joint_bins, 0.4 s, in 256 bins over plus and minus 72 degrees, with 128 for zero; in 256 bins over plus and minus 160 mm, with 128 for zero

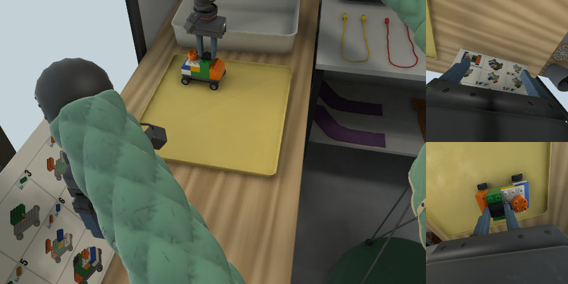R joints 117 56 -115 102 -76 85 -41, 774 -364 109, 0 0 -100, 99 -12 0, 31. L joints 119 51 -99 96 109 -101 45, 774 322 288, 0 0 -100, 0 100 0, 110. Torso joints 451. Camera 539 631 780, 15 -67 -73, -98 -20 -3

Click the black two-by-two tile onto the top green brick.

127 128 128 128 127 127 128 41 128 128 128 128 128 128 128 255 128
